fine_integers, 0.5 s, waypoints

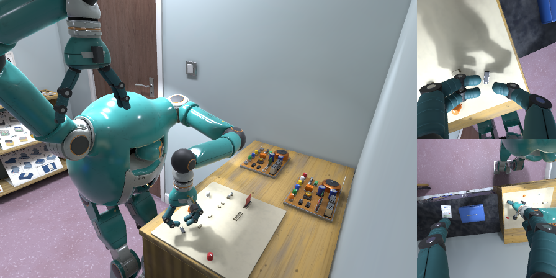R 330 -291 448, 0 0 -100, 0 100 0, 126, tips 0 -75 146, 12 74 147, -12 74 147. L 413 -91 35, 0 0 -100, -41 -91 0, 17, tips 0 18 130, 12 -16 130, -12 -17 131. Base. Camera 850 -575 624, -54 74 -40, 79 61 5
32986,-29056,44815,16,31403,4,12610,0,-7489,14559,1152,7363,14674,-1152,7363,14674,41338,-9065,3475,30699,-6666,12,1725,0,1780,12960,1152,-1635,13021,-1151,-1676,13073,0,0,0

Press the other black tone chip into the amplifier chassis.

32995,-29052,44806,16,31405,2,12610,0,-7487,14559,1151,7360,14675,-1152,7360,14675,41411,-9134,1262,30658,-6894,12,1724,0,1796,12884,1151,-1646,13014,-1151,-1619,13032,2,3,0
